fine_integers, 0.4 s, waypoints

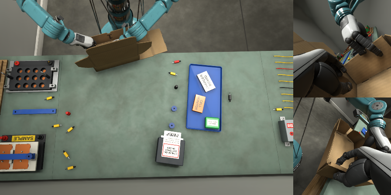R 398 -123 54, 0 -6 -100, 7 100 -6, 0, tips 22 41 124, 32 63 124, 6 45 63. L 467 -39 71, 25 -43 -87, -44 75 -50, 27, tips 15 -26 124, 21 -68 125, 5 -68 125. Base. Camera 898 159 1007, -24 1 -97, 2 100 0
39802,-12346,5441,1056,31332,-1009,0,2152,4090,12354,3238,6344,12369,642,4535,6273,46702,-3903,7116,-7648,28061,-7536,2747,1540,-2557,12425,2096,-6816,12518,455,-6794,12530,0,0,0

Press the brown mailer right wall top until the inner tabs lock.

39615,-12399,5252,1015,31382,-1043,0,2720,7655,10231,1927,4205,11437,647,4464,6304,46715,-3872,7105,-7634,28058,-7525,2762,1524,-2508,12429,2086,-6736,12565,459,-6750,12517,-6,-16,-3
